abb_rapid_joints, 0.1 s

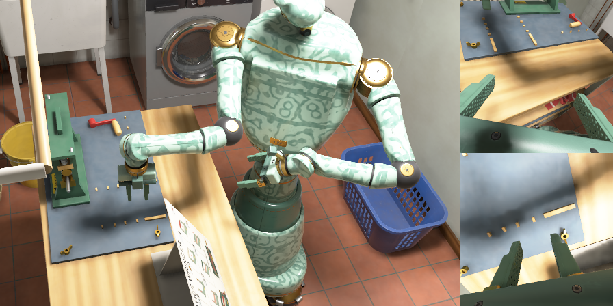R joints 65 -23 69 85 -21 -118 -42, 500 -361 138, 4 3 -100, -44 90 0, 40. L joints 64 35 -92 122 72 -34 5, 314 -64 183, 0 -85 -53, -100 -1 1, 110. Torso joints 438. Base. Camera 1549 125 1532, -69 -14 -71, -29 95 9
T_ROB_R: MoveAbsJ [65.1,-23.4,69.1,85.5,-20.8,-118.1,-42.2], vmax, fine, tool0;
T_ROB_R: g_MoveTo 39.8;
T_ROB_L: MoveAbsJ [63.7,35.0,-91.7,121.5,72.3,-34.0,4.6], vmax, fine, tool0;
T_ROB_L: g_MoveTo 110.0;
Set_torso [438.5];
Set_base [0.0,0.0,0.0];

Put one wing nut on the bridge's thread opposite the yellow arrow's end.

T_ROB_R: MoveAbsJ [58.3,-23.6,59.9,81.2,-13.4,-120.0,-31.5], vmax, fine, tool0;
T_ROB_L: MoveAbsJ [63.7,35.0,-91.7,121.6,72.4,-34.0,4.6], vmax, fine, tool0;
Set_base [-0.1,0.1,0.0];
